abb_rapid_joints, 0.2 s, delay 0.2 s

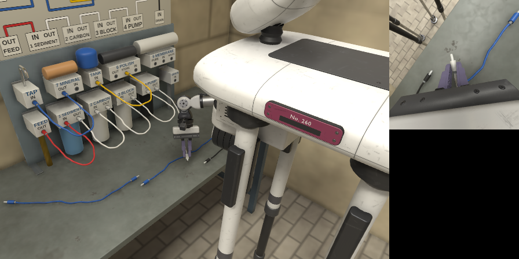R joints 86 86 -103 123 105 -88 -104, 523 -102 64, -33 27 -90, 65 76 -1, 13. Torso joints 615. Base. Camera -154 637 855, 55 -63 -55, -74 -67 3
MoveAbsJ [86.3,86.4,-102.8,123.4,105.0,-87.5,-103.7], vmax, fine, tool0;
g_MoveTo 12.6;
Set_torso [615.3];
Set_base [0.0,0.0,0.0];

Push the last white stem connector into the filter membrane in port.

MoveAbsJ [90.0,90.5,-93.3,113.4,115.2,-85.8,-87.5], vmax, fine, tool0;
g_MoveTo 0.2;
Set_torso [614.5];
Set_base [0.1,0.0,0.0];
